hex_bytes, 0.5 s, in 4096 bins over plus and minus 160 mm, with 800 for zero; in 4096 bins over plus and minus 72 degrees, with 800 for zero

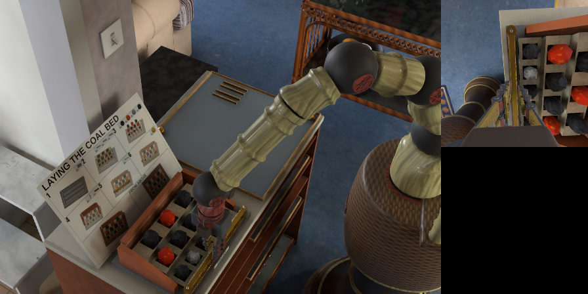R -7 1291 825, 3 100 7, -86 -1 51, 18. Base. Camera 1369, 1 73 68, 100 -1 0

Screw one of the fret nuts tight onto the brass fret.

449AFB5C97E881C689DDE800800800
